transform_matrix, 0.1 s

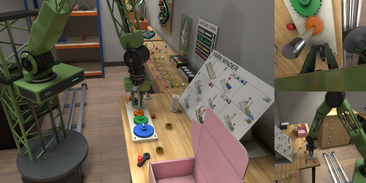R 683 45 28, 0 0 -100, -77 -64 0, 27. Base. Camera 1128 -697 580, -45 75 -48, 86 51 0
matrix: 0.640 -0.769 0.000 0.683 -0.769 -0.640 0.000 0.045 0.000 0.000 -1.000 0.028; gripper: 0.027
base: 0.000 0.000 0.000

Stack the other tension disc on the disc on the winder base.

matrix: 0.640 -0.769 -0.001 0.683 -0.769 -0.640 0.000 0.045 -0.001 0.000 -1.000 0.028; gripper: 0.018
